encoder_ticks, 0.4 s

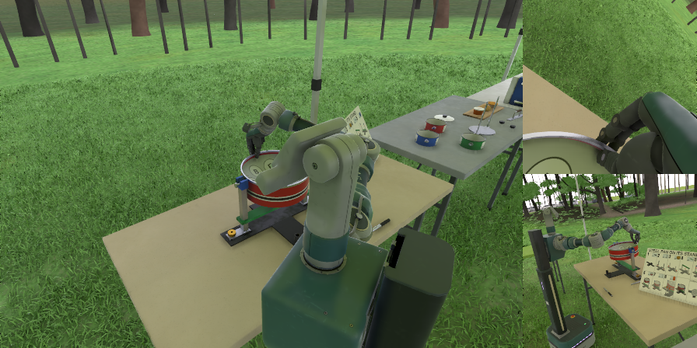R joints 117 82 -103 85 75 -71 26, 536 -539 237, -2 -3 -100, 92 -39 -1, 0, tips 15 39 124, 25 51 125, 6 51 125, -10 43 56, -22 42 51. Torso joints 613. Base. Camera -68 392 822, 45 -73 -52, -85 -52 -1
3374,2976,878,3016,2897,1236,2348,0,15,39,124,25,51,125,6,51,125,-10,43,56,-22,42,51,613,0,0,2048

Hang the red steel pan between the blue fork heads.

3389,2971,861,3006,2903,1230,2339,0,22,83,94,18,29,114,4,31,113,-10,43,56,-21,42,51,612,0,0,2048
